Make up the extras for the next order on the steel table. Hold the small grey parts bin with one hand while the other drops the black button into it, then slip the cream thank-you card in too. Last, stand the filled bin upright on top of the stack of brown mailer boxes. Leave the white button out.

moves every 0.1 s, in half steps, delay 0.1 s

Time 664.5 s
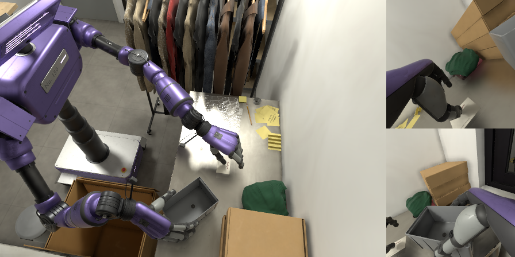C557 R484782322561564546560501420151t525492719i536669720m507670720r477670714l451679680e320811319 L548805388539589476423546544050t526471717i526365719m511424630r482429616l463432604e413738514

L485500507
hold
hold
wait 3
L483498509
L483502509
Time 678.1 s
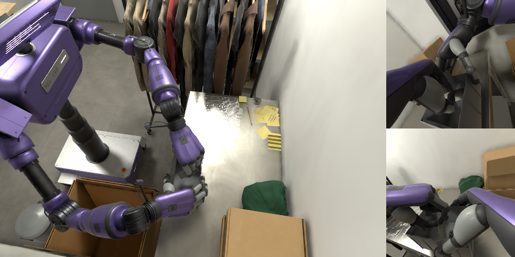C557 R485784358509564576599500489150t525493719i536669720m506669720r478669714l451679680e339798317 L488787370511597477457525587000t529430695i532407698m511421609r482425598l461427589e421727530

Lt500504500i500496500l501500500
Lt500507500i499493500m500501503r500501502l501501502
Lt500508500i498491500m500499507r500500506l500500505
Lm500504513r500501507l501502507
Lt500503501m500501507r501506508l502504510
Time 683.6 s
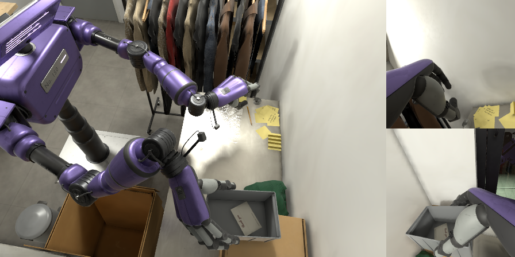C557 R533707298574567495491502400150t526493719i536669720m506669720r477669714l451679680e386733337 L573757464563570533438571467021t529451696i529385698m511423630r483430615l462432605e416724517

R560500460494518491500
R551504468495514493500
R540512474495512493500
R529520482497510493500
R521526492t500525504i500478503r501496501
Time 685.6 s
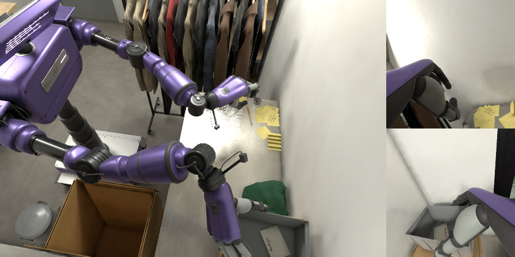C557 R554718286575564483478500402150t525492719i537669720m507669720r478670714l451679680e393720350 L573757464563571533438571467021t529451696i529385698m511423630r483430615l462432605e415724516

hold
hold
hold
hold
hold
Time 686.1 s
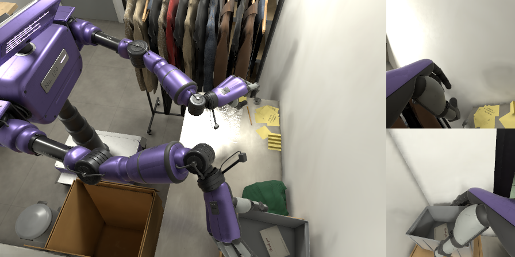C557 R554718286575564483478500402150t525492719i537669720m507669720r478670714l451679680e393720350 L573757464563571533438571467021t529451696i529385698m511423630r483430615l462432605e416724518

R494496501500500500500t501516503i499486502m500495500r500497500
Rt500504501i500497501m500499500r500499500
Rt500499500i500501500m500501500r500501500 L489498506
R488498502500500500500t500499500i500502500m500502500r500503500
Rt500499500i500502500m500503500r500504500
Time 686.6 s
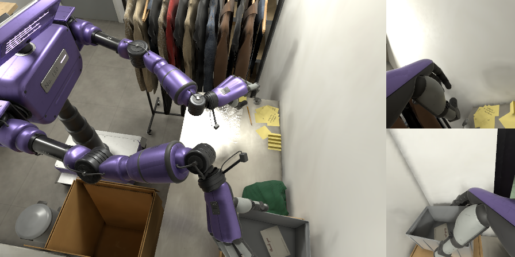C557 R554718286574565483478500402159t525487718i537672719m507672720r478672714l451679680e393720350 L573757464563571533437571467021t529451696i529385698m511423630r483430615l462432605e416724517

Rt500498499i500505500m500507500r500507500
R492498502t501496499m500512500r500511500l500501500
Rt502495499i499503500m500509499
Rt502496499i499502500l500501500
Ri499504499r500502499
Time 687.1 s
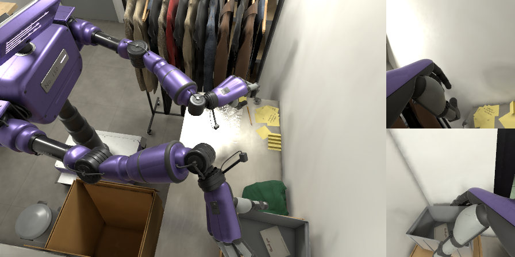C557 R554717286574565483478500402168t526482716i537679719m507683719r478683714l451681680e393719350 L573757464563571533438571467021t529451696i529385698m511423630r483430615l462432605e416724517

Rt500499500i500506498
hold
Rt500501500i500502500
Ri500499501
hold
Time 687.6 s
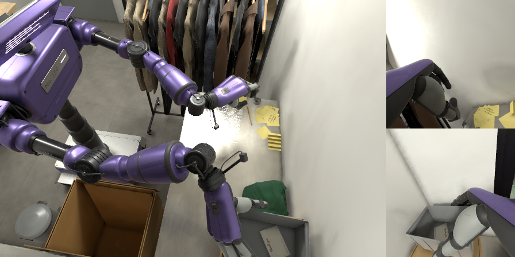C557 R554718286574565483478500402168t527482716i536684718m507683719r478684713l451679681e393719350 L573757464563571533438571467021t529451696i529385698m511423630r483430615l462432605e416724517

hold
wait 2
R491496504
R489490506
R485480509
R479466508
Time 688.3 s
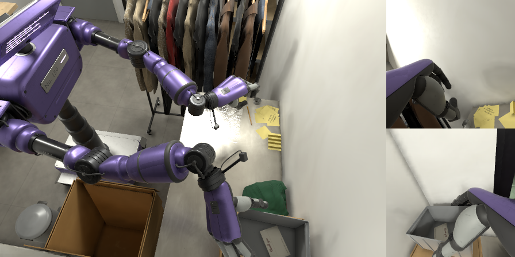C557 R553716287575565483478500402168t527482716i536683718m507683719r478684713l451679681e393720350 L573757464563571533437571467021t529451696i529385698m511423630r483430615l462432605e416724517

R473454507
R467446508
R461444510
R451444511
R441446511
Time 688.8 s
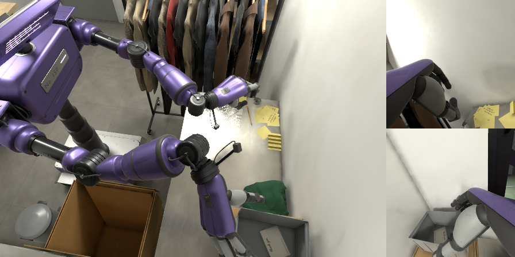C557 R545702289575564483478500402168t527482716i536683718m507683719r478684713l451679681e392720346 L573757464563571533437571467021t529451696i529385698m511423630r483430615l462432605e416724517

R425446512
R418446516e490504480
R423450515
R437460512
R459472508
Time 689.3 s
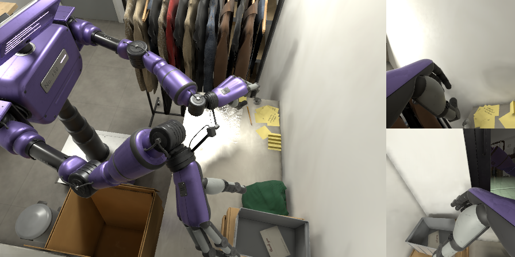C557 R525689293576563482478499403168t527482716i536683718m507683719r478684713l451679681e387727337 L573757464563571533438571467021t529451696i529385698m511423630r483430615l462432605e415724517

R476484505
hold
hold
R496498501
hold
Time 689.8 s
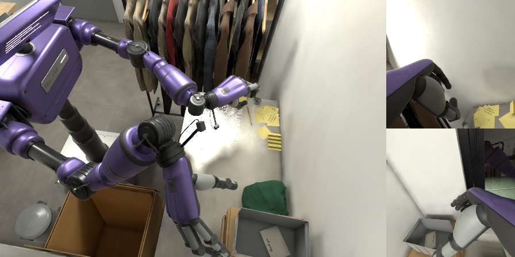C557 R523688294575565483478500402168t527482716i536683718m507683719r478684713l451679681e387726336 L573757464563571533438571467021t529451696i529385698m511423630r483430615l462432605e416724517

hold
hold
hold
hold
hold
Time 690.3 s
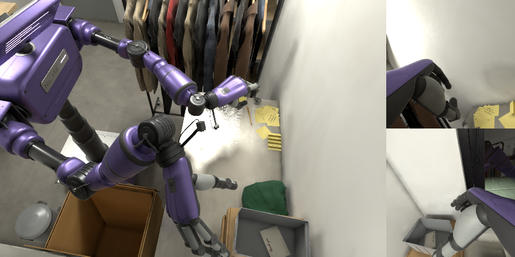C557 R523688294574565483478500402168t527482716i536683718m507683719r478684713l451679681e387726336 L573757464563571533438571467021t529451696i529385698m511423630r483430615l462432605e416724517

hold
hold
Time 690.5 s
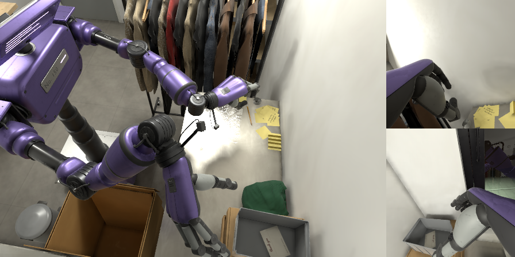C557 R523688294574565483478500402168t527482716i536683718m507683719r478684713l451679681e387726336 L573757464563571533438571467021t529451696i529385698m511423630r483430615l462432605e416724517

hold
hold
hold
hold
hold
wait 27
done
